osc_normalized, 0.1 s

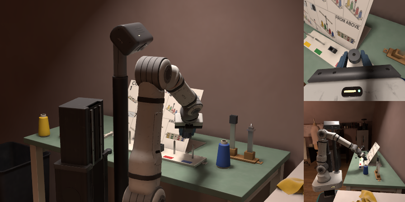R 66 536 115, -22 66 -72, 95 32 0, 39. Base. Camera 457 -1154 655, -30 93 -23, 95 31 1

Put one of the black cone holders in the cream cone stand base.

[0.000, -0.004, -0.017, 0.000, 0.000, 0.000, 0.46, 0.000, 0.000, 0.000]
